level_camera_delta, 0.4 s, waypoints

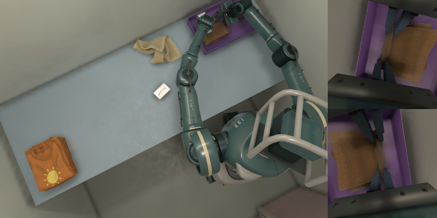R 303 1222 661, -34 92 19, -43 -33 84, 10. L 220 1218 624, 10 90 42, 42 34 -84, 8. Base. Camera 2061, 0 99 13, 100 0 0

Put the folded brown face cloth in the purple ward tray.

R497497505506501504520 L498497505505500502522 B500500500
